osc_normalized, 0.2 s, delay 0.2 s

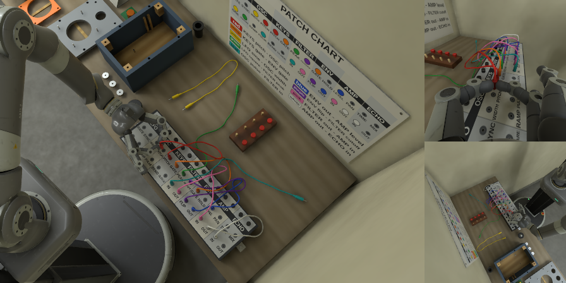R 450 -55 99, 8 -93 -35, -100 -9 1, 3, tips 0 -15 158, 30 94 176, 0 11 161, -30 95 176. Base. Camera 311 -425 1184, 23 22 -95, 66 -75 -2

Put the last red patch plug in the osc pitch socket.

[0.000, -0.011, -0.036, -0.006, -0.001, 0.011, 1.00, 0.000, 0.000, 0.000, 0.000, 0.000, 0.000, 0.000, 0.000, 0.000, 0.000, 0.000, 0.000, 0.000, 0.000, 0.000]
